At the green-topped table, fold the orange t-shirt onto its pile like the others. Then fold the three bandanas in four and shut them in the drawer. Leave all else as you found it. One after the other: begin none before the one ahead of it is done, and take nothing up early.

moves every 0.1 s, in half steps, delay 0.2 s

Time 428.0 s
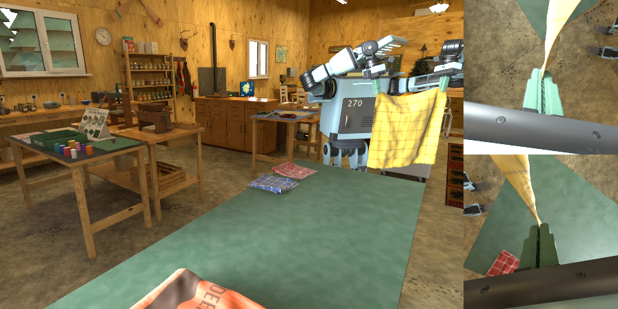C517 R678526584522596485510483402002e608510626 L763525592481596481491518598002e822510648

hold
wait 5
B498499501
B493495503
L500500502 B485490507
B476485511
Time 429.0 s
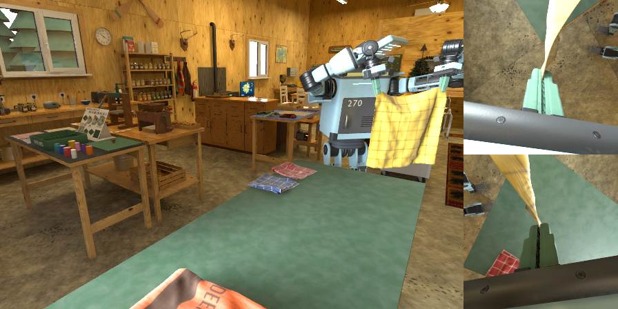C517 R678526584522596486510483402002e608510626 L763525592481596481491518598002e822510648

B468481515
B462476518
B456472520
B452469522
B448467524
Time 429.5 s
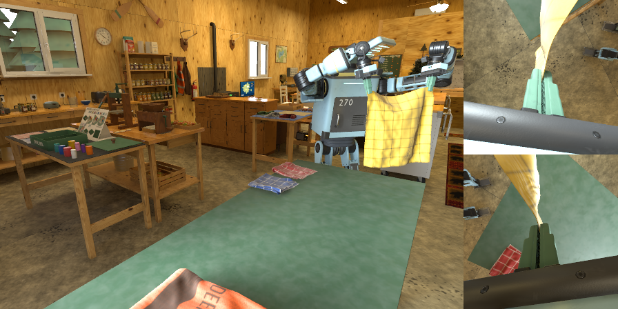C517 R673526598523596487515483403002e601510635 L757525610482596480485518597002e815510666

B445465526
B443464527
B443463527
B444464527
B446465526
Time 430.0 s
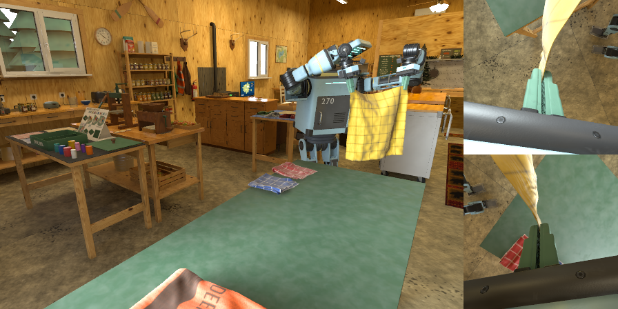C517 R661526623524596489524483405002e587510652 L743525643484596478476518595002e796510703

B449467524
B453470522
B458473520
B464477517
B470482513
